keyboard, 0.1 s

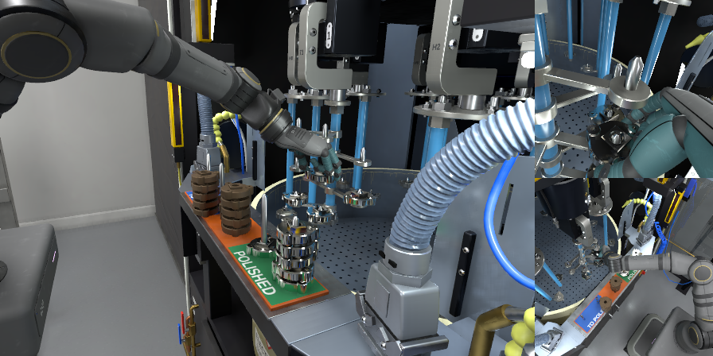R 105 177 628, 34 84 42, 78 0 -62, 32, tips 12 9 104, 13 71 106, 5 37 62. Base. Camera 1163, 0 29 96, 100 -1 0

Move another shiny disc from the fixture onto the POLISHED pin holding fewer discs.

> r2 x16 thumb 0 2 0 index 0 -2 0
